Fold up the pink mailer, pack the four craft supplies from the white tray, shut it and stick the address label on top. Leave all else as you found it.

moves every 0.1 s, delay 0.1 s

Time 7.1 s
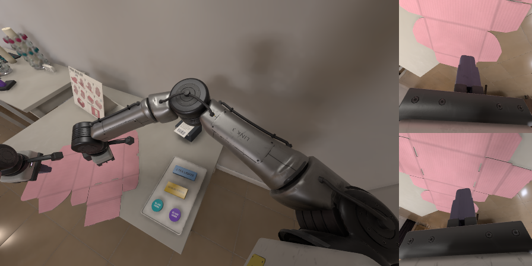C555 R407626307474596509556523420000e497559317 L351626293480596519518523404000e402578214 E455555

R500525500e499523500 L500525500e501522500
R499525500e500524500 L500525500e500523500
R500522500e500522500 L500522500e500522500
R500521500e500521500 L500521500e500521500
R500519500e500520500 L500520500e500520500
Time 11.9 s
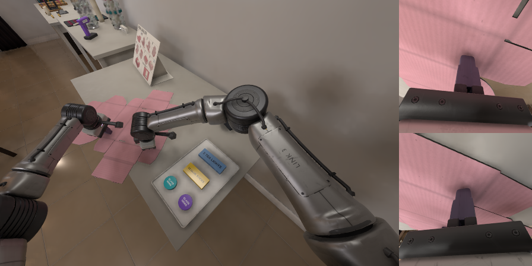C554 R444630326479596519526525407000e532561312 L389630343490596527480524405000e397584248 E478555

R494512448498492500500 L513513488499501500500
R490513450497492500500 L517513495499502500500
R487513454497492500500 L521513504498503500500
R485513463498493501500 L524513512498504500500
R485512473498495501500 L524513517499504500500
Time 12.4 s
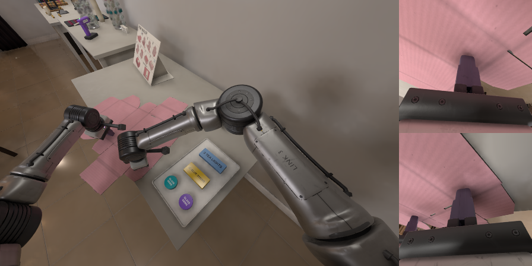C554 R439631305478596516538524411000e527560309 L393630342490596526477523405000e396584247 E478555

R489512482498497501500 L519513513
L511513505500501500500
hold
hold
R501491497498499501500 L504493496
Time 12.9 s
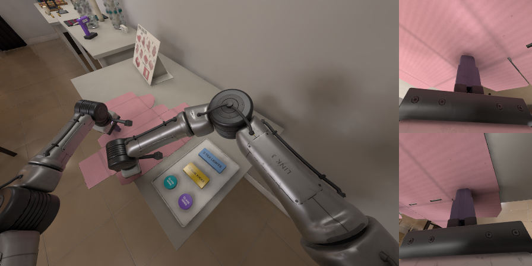C554 R434631300477596516542524413000e522561307 L398630348491596526473523406000e403584253 E478555

R503473504499498501500 L501477491501501499500
R510471530503496501500e517483507 L489476475503502498500
R515485555506493501500e525491511 L476488459504504496500
R517496568508492501500e525500512 L473500447506507495500
R519502566508492500500e523507511 L481505442507509493500
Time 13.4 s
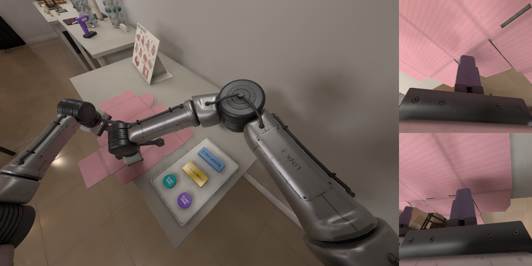C555 R437621311475595518547528416000e527556310 L394623338494596529471526408000e391582243 E478555

R521504566509492499500e519509509 L502506441509513490500
R521504567509492499500e516509507 L522501444512516487500
R519505564508492500500e512511505 L534498446514519486500e475509434
R516510557507493500500 L537498446514519485500e481506438
R510520536505496500500 L538497445514519485500e486504439
